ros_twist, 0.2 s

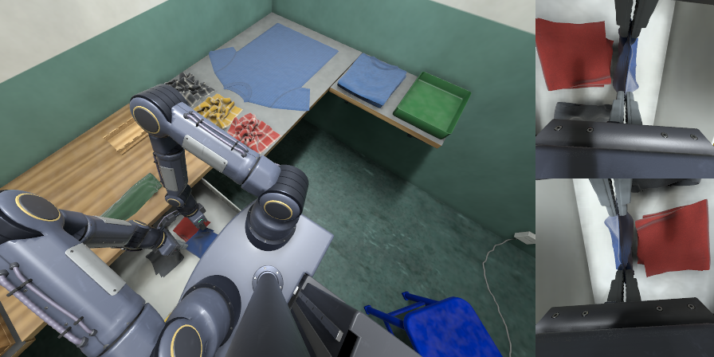R 315 5 725, -29 21 -93, 95 -8 -31, 4. L 323 107 729, -32 -12 -94, -95 8 32, 3. Base. Head -55 66. Camera 8 -49 1534, 23 -33 -91, -82 -57 0

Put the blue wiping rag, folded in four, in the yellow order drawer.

right_twist: {linear: {x: 0.023, y: -0.003, z: -0.007}, angular: {x: -0.03, y: -0.18, z: 0.00}}
right_gripper: {position: 0.000}
left_twist: {linear: {x: 0.023, y: -0.005, z: -0.002}, angular: {x: -0.01, y: -0.21, z: 0.00}}
left_gripper: {position: 0.000}
cmd_vel: {linear: {x: 0.000, y: 0.000}, angular: {z: 0.00}}
head: {pan: 0.00, tilt: 0.00}
